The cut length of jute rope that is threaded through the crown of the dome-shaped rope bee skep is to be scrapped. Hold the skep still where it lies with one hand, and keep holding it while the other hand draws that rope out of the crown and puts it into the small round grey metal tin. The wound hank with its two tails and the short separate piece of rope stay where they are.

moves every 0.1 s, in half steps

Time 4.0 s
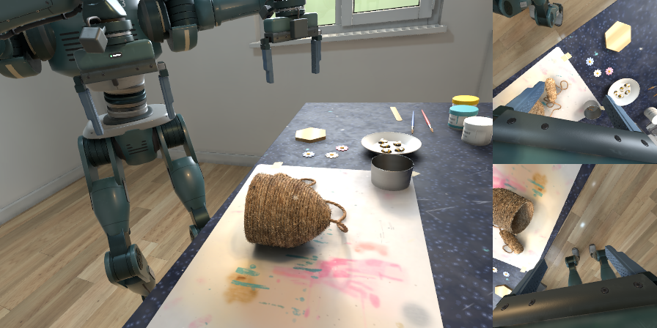C527 R447540374500600500407500464110e372494378 L523538432501600500593499536110e530495505

R500500500500500500496 L500500500500500500494
R503502498499498498500 L502502492498508501500
R510504494495494496491 L503506479498520501490
R517506489492488491500 L505510466497530502500
R520506487489486490486 L506512461495536503494
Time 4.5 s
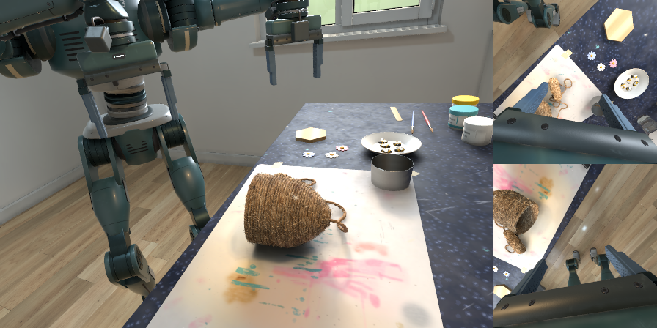C527 R449540372503600497408501460110e372494378 L524539428500600499597501524096e531495502

R522508486488486489500 L507512462495538503500
R523506488488484489485 L507510462495540503494
R522506486488484489500 L507510462495540503500
R522506486490486488495 L505512464495538503494
R522508486490486488500 L505510466495538503500
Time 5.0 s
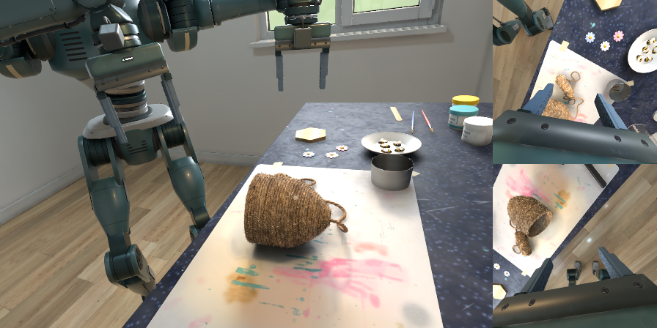C527 R454542369514598488415506448087e372495377 L525542418495600496599504489078e531494495

R522508486489486490495 L506510468495538503494
R521508489489484490500 L506510468495538503500
R521506489488484489495 L505510466495538503494
R520506487488486489500 L505510466495538503500e498492471
R522506486488486489495 L506510468495538503494e498494471
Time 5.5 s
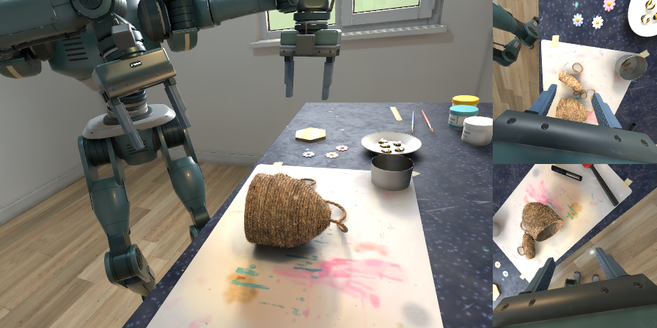C527 R460544365526594480424507435073e371497377 L527545408489599494588507453062e531494487

R523506488490484488500 L507508470495538503500
R521506489490484488496 L506510468497538502494
R521506489488486489500 L506510468496538500500
R521504489488486489495 L506510468495538503495
R523504488489486490500 L504510469495538503500
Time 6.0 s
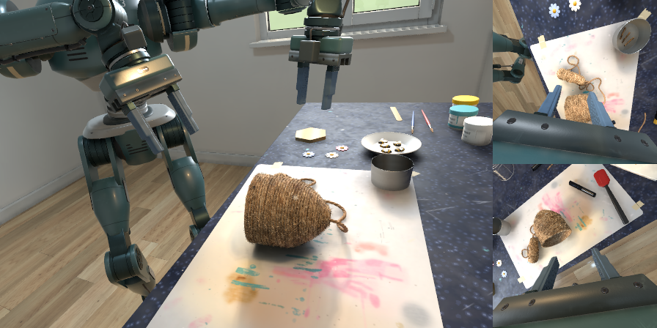C527 R466545362539589475435508425063e370500377 L528547400484599495566507425049e530495479

R522506486489484490495 L504510469495538503494
R521506489488484489500 L506510468495538503500
R521506489490486488495 L506510468495538503493
R521506489490486488500 L505508466495540503500
R522504486488486489495 L507510467495540503494
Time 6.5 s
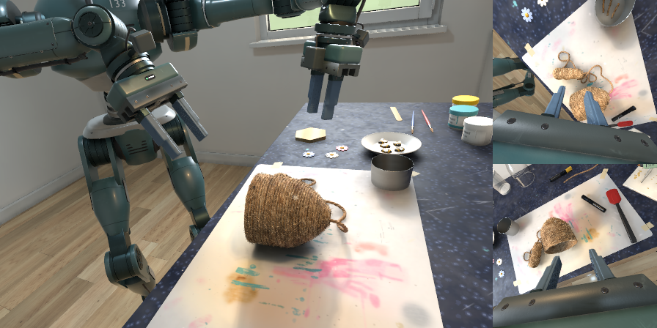C527 R472547359551582473446506416049e369503376 L530549392480598497536505407032e528496468

R521504489488484489500 L507510467494538502500
R522506491488484489495 L506512465496538500493e480500453
R521506489490486488500 L506512465497538502500
R523504488490486488497 L507510462495538503495
R520504490492488491500 L507512467495536503500
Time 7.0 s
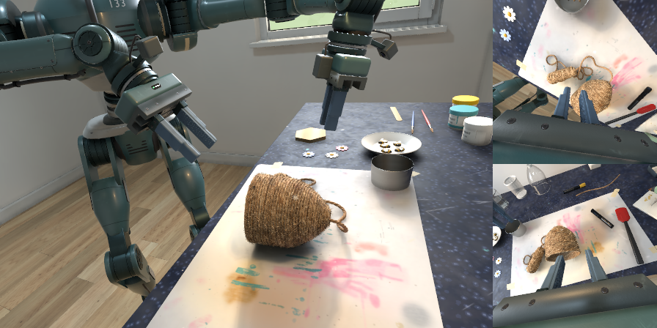C527 R477548357562574473457502410040e368506377 L531552384477597501506502400018e522498455

R516502495491490494500 L507510470497532502500
R510500496495494496500 L505506478498522501500
hold
hold
R501500502
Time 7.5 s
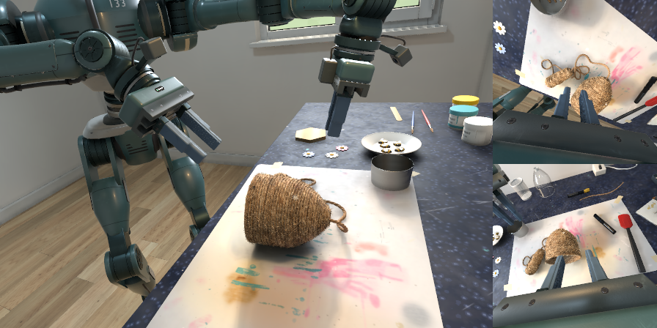C527 R479548356565571473462500408040e369507377 L532553379476597503490500401018e517499447

L500500500
R500506500 L500504500
R500518500e497520499 L500516500e502514503
R500534500e497536499 L500534500e502532503
R499548498500500500500e497550499 L500548500e501548502
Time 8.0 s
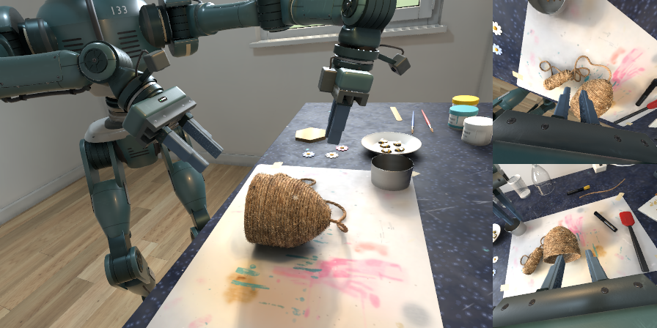C527 R479554356565571473462500408040e369511377 L532558379476597503490500401018e517502447

R499554498e497552499 L500556500500500500500e501552502
R500558500e498554501 L500560500e501554502
R500554500e500550500 L500554500e500550500
R500550500e500548500 L500548500e500548500
R500546500e500548500 L500546500e500546500
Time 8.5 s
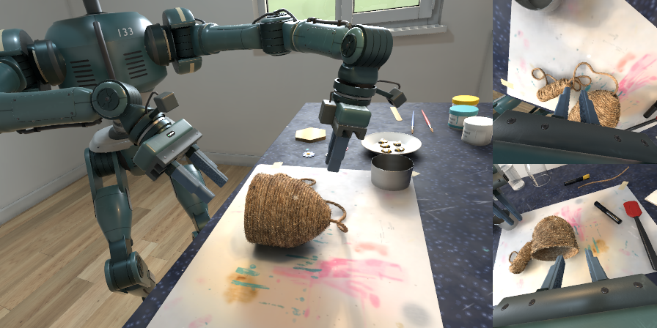C527 R479568356565571473462500408040e369525377 L532572379476597503490500401018e517516447

R500544500e500546500 L500544500e500546500
R500536500e499540498 L500534500e501542502
R500520500e497526499 L500518500e504526502
hold
hold
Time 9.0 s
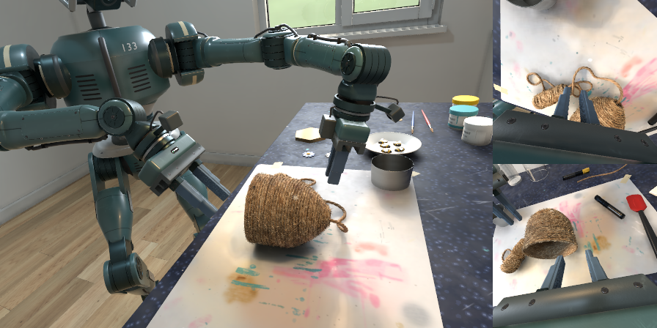C527 R479573356565571473462500408040e368533377 L532578379476597502490500401018e518524448

hold
hold
R503502501500500500497 L500504500
R508510497500498500496 L498514501500502500500
R515520490500494500500 L498526501500506500500
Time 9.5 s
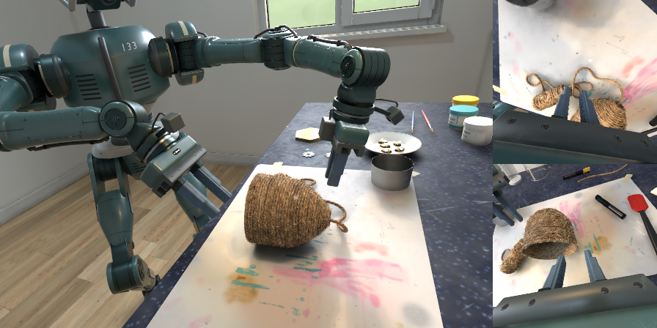C527 R480575355565571474463500407036e369533377 L532580379476597503489500401018e518524448

R522530486500492500500 L499538503500508500500
R526534486499492498500 L498542504500508500500
R527532487 L499540506
R525528491500498500500 L499532503500502500500
R523524492 L500528500
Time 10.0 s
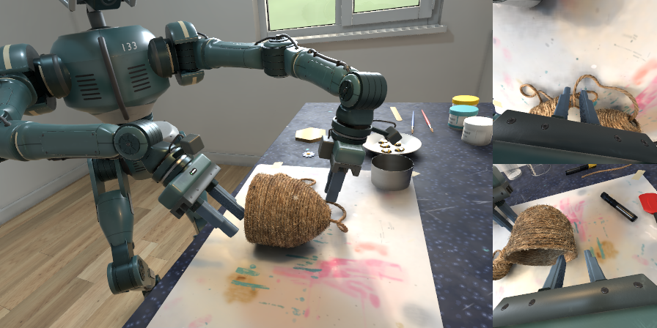C527 R486582352567571477467500406036e376537380 L532589380476597504484500401018e517529448

R523526492 L500526500
R521522492 L500524500
R516516495 L500520500
R508508497 L500510500
R504504500 L500504500
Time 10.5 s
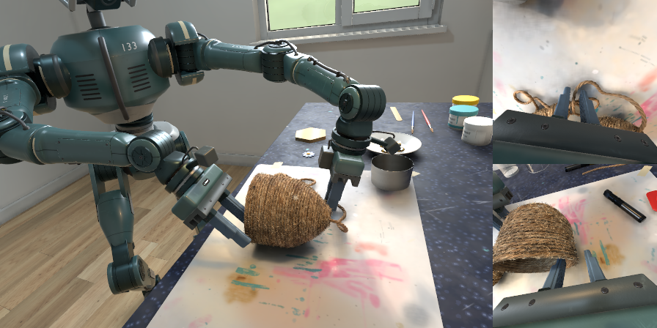C527 R491587351567571477467500406036e382540383 L532594380476597504484500401018e517531447

hold
R500500500500500500497
R499500498500500500496
hold
R500500500500500500497
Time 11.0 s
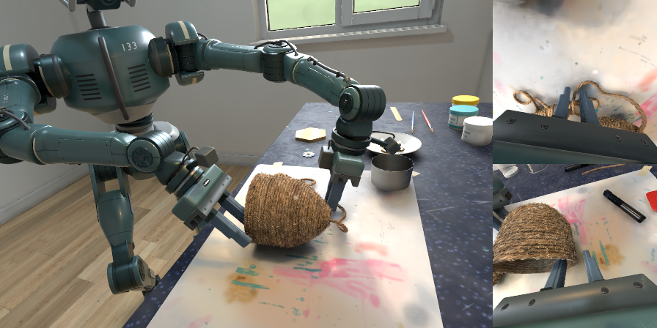C527 R491587351567571477467500406032e382540383 L532594380476597504484500401018e517531447

hold
R500500500500500500497
hold
R500500500500500500497
hold
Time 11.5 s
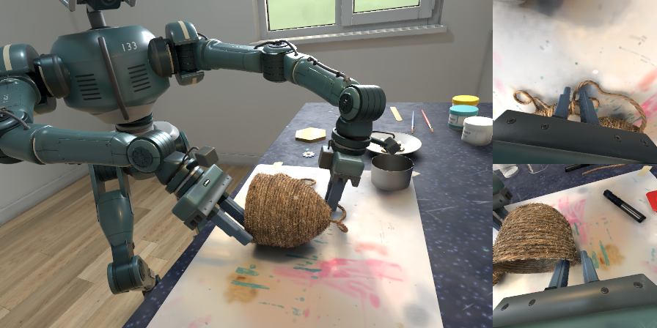C527 R491587351567571477467500406023e382540383 L532594380476597504484500401018e517531447

R500500500500500500497
hold
R500500500500500500497
hold
R500500500500500500497
